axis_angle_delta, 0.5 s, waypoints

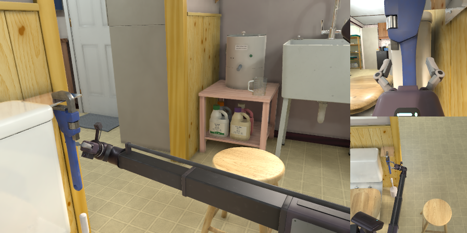R 98 1039 730, -81 3 58, 5 100 1, 70. Camera -566 349 1120, 86 38 -32, 40 -92 -3

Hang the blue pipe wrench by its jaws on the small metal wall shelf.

position: 7.5 -3.8 -0.1; rotation: -0.46 0.89 0.02 0.5
